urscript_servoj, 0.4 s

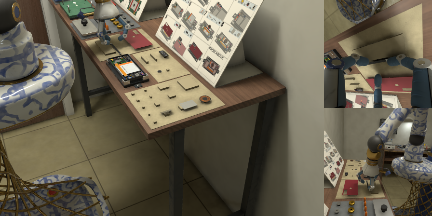R joints -59 44 -28 107 10 40 -9, 425 215 821, 4 -24 -97, 79 61 -12, 46, tips 0 -31 133, 27 16 133, -27 15 133. Torso joints 526. Base. Camera 36 -980 1436, 36 72 -60, 89 -45 -2
servoj([-1.0350, 0.7696, -0.4818, 1.8702, 0.1724, 0.6933, -0.1547])
rq_move(173)
set_thumb([0.000, -0.031, 0.133])
set_index([0.027, 0.016, 0.133])
set_middle([-0.027, 0.015, 0.133])
set_torso([0.526])
set_base([0.000, 0.000, 0.0000])

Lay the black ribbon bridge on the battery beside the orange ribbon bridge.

servoj([-1.0429, 0.7981, -0.5036, 1.8341, 0.2074, 0.7468, -0.0559])
set_index([0.027, 0.016, 0.132])
set_base([0.000, 0.000, -0.0005])
